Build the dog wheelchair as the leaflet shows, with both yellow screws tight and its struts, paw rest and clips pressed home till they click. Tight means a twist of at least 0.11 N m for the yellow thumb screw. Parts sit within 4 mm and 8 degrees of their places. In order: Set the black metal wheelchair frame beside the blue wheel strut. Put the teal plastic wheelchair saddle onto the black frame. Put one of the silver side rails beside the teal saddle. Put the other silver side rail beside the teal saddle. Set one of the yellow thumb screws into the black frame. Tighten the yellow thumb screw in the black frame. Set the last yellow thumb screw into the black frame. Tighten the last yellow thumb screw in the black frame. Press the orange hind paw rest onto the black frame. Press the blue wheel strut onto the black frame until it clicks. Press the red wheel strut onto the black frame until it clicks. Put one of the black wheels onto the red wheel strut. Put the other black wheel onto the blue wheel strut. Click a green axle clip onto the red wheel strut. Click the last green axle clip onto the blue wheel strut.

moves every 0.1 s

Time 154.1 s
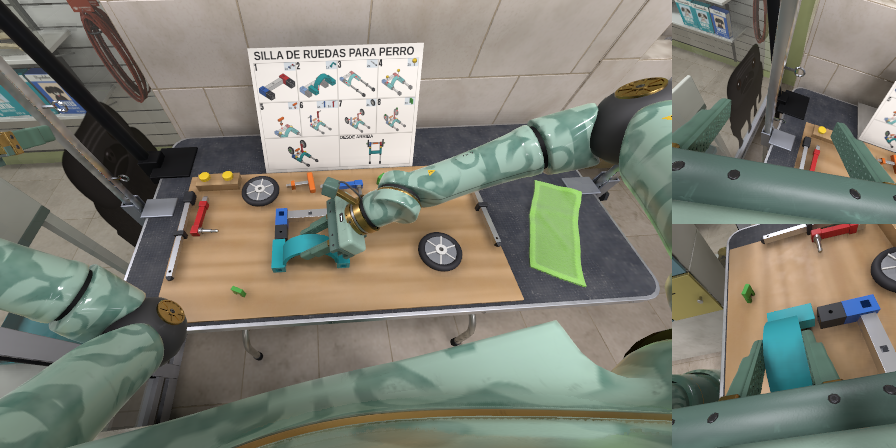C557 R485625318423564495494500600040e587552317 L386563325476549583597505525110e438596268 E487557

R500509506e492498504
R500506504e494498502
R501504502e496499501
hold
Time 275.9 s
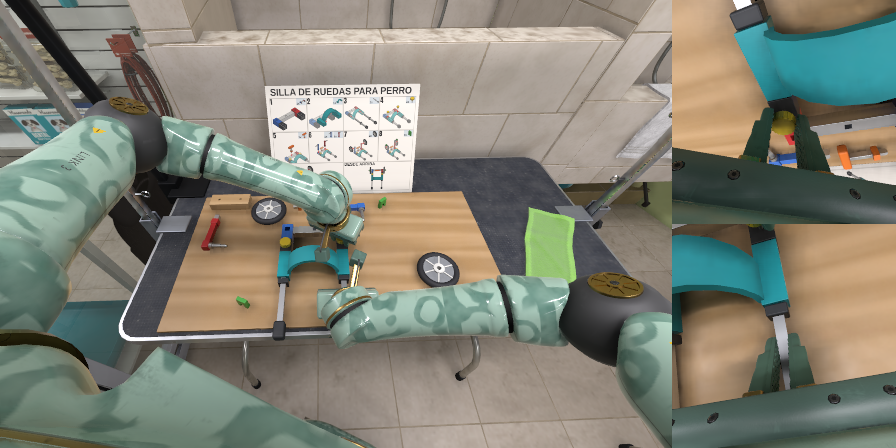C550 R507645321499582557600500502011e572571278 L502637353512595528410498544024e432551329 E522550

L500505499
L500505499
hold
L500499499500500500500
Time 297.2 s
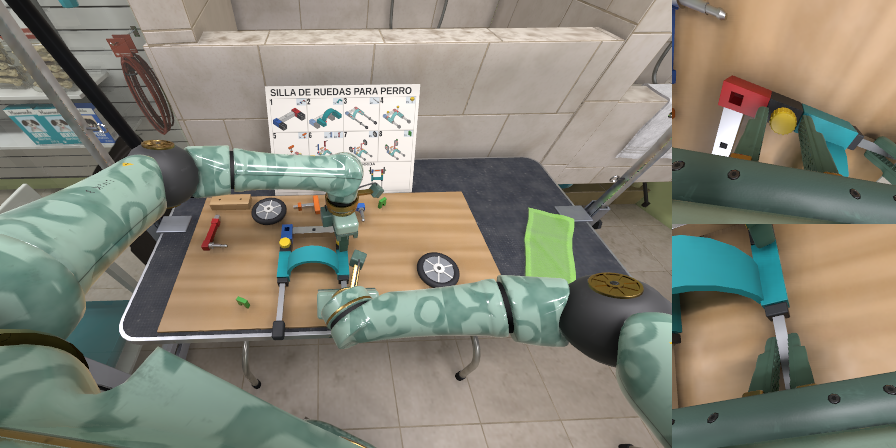C550 R507645321499582557600500503011e572571278 L502640353500600500524500403034e438565326 E522550

L500500500499499500500
L500500500499484500500e501496502
L500500499500464500500
L500499500500452500500
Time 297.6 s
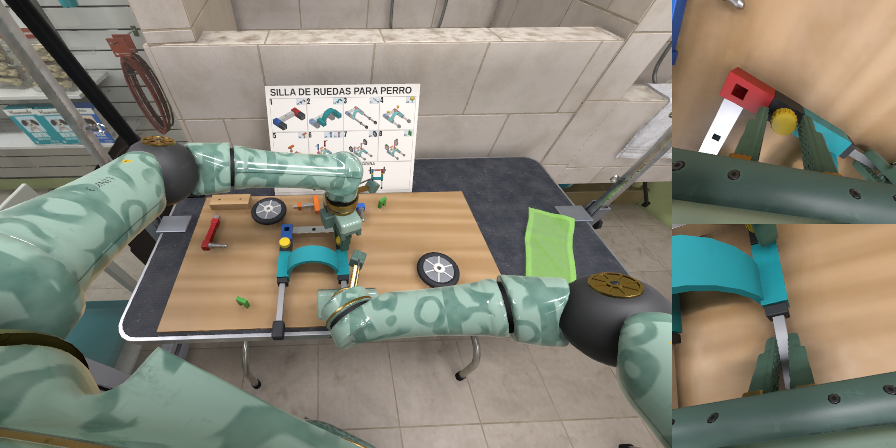C550 R507645321499582557600500503011e572571277 L502640353500600500548500412034e439563327 E522550

L500499499500449500500
L500499499500448501500
L500500500499448501500e503494502
L500500500499449500500
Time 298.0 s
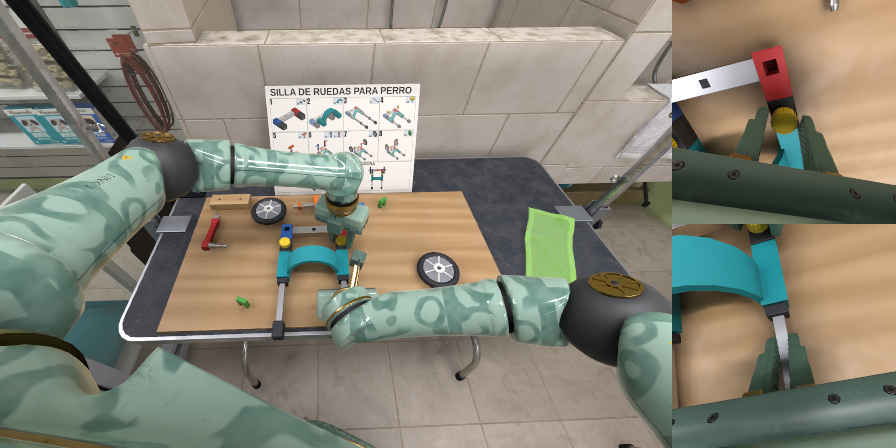C550 R507645321499582557600500503011e572571278 L502640353500600500596500470034e439562327 E522550

L500499499500449500500
L500499499500448501500
L500499500500448501500
L500500500500449500500e502494502
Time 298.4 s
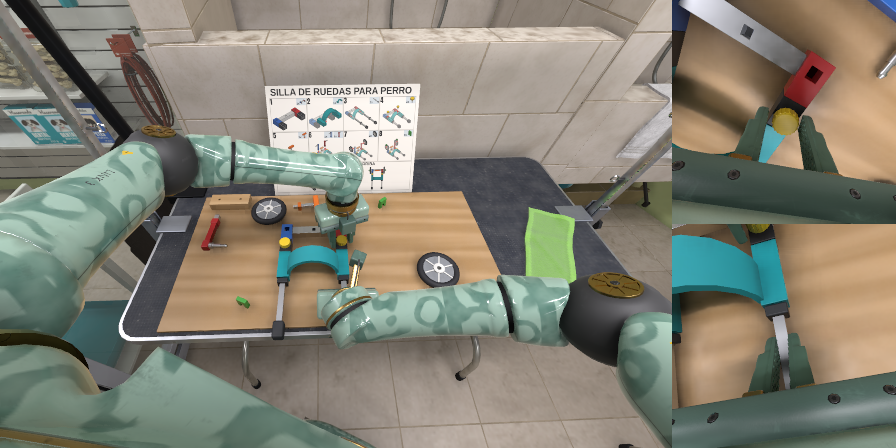C550 R507645321499582557600500503011e572571278 L502640353499600500593501537034e440560328 E522550

L500500499499449500500
L500499499499448500500
L500499500500448501500
L500500500500448501500
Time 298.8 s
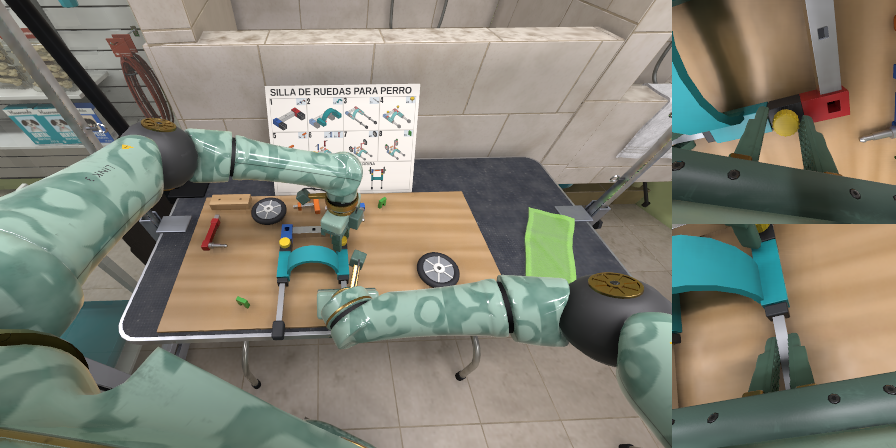C550 R507645321499582557600500503011e572571277 L502640353500600500532500595034e440558329 E522550

L500500499499449500500e503493502
L500499499499449500500
L500499499500448500500
L500500500500448501500
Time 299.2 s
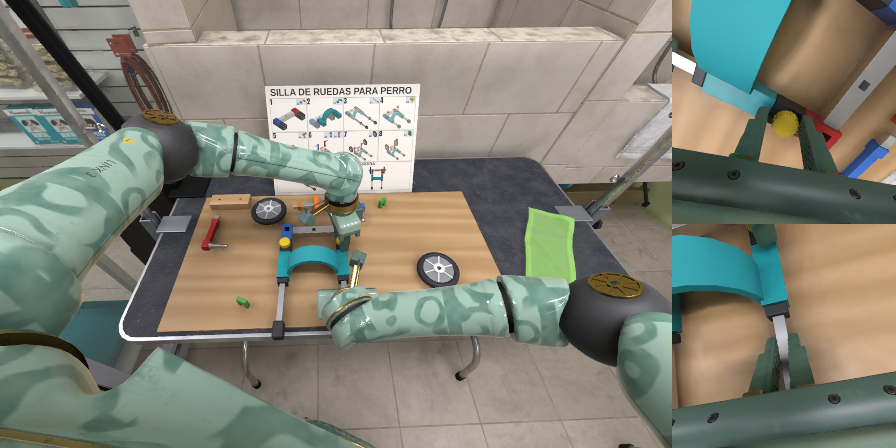C550 R507645321499582557600500503011e572571277 L502640353500600500465500594034e441555329 E522550

L500500500499449501500
L500499499499449500500
L500499499500448500500
L500499500500448501500e504491502
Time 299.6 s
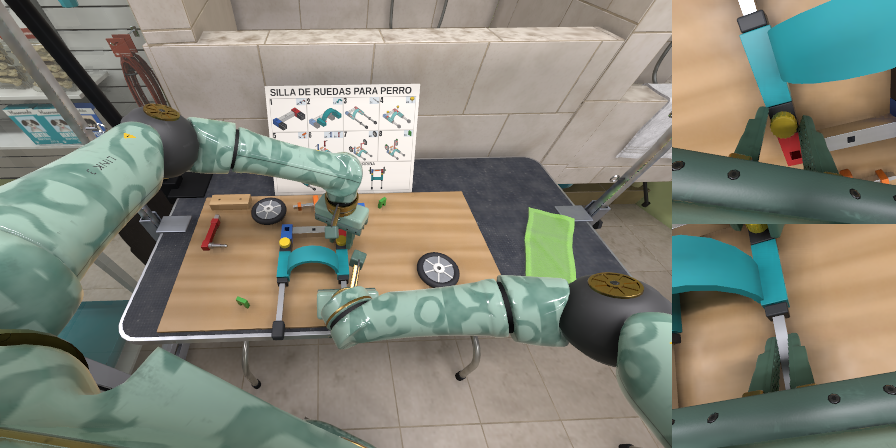C550 R507645321499582557600500503011e572571277 L502640353500600500406500534034e442553330 E522550

L500500500500448501500
L500500500500449500500
L500499499500449500500
L500499499499464500500
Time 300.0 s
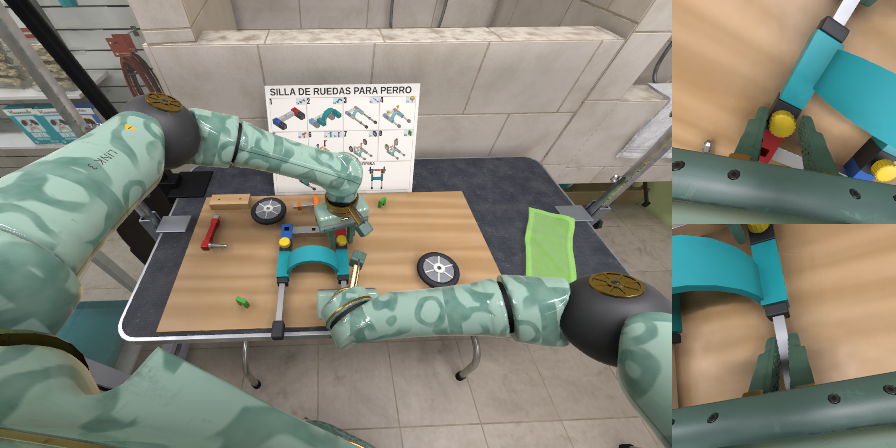C550 R507645320499582557600500503011e572571277 L502640353500600500405500468034e443550330 E522550

L500499499500485500500
L500500500500497500500
hold
hold
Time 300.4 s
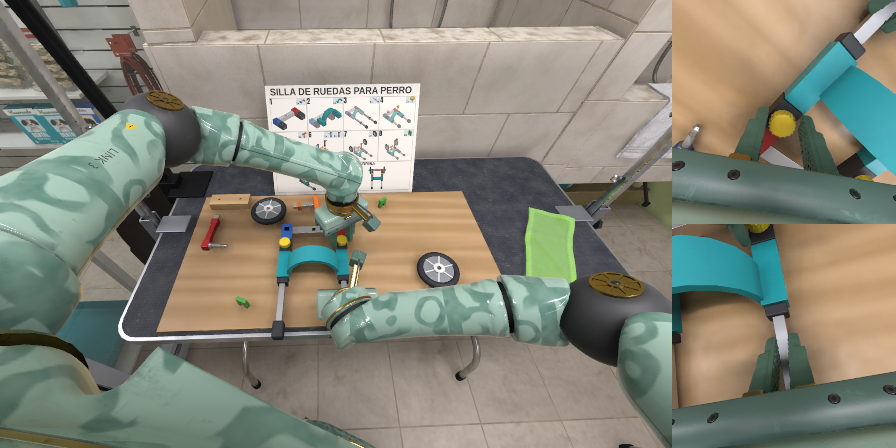C550 R507645320499582557600500503011e572571277 L502640353500600499416500447034e444550330 E522550

L500499499500500500466
hold
hold
hold
L499500500500501500500
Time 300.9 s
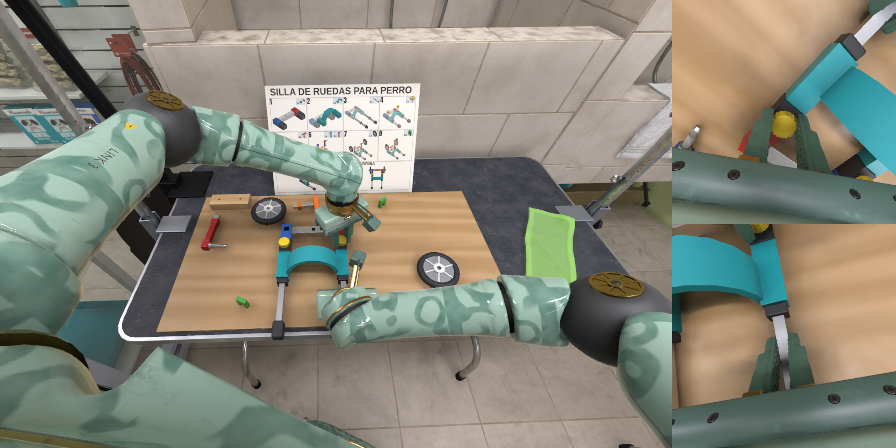C550 R507645320498583556600500503011e572571277 L502640353500600499415500447024e444550330 E522550

L499500500500516500500
L500500500501536500500e499502499
L500499500501547500500
L500499499500551499500
